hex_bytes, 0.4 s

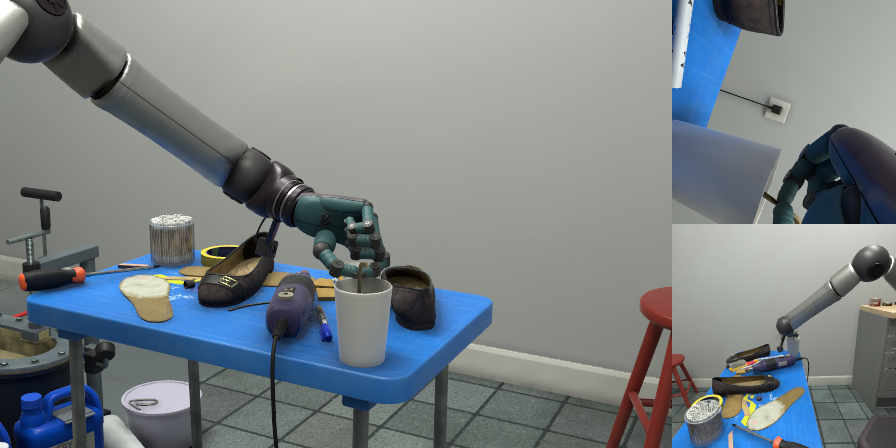R 38 309 1031, 25 43 -87, 96 0 28, 0, tips 18 37 106, 20 49 106, 7 44 65, -10 41 58, -21 41 53. Camera 424, 0 23 97, 100 -1 0

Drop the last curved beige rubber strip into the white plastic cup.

800800800800800800F117FF7C88137F288181780180B8408027FB8468007F7848
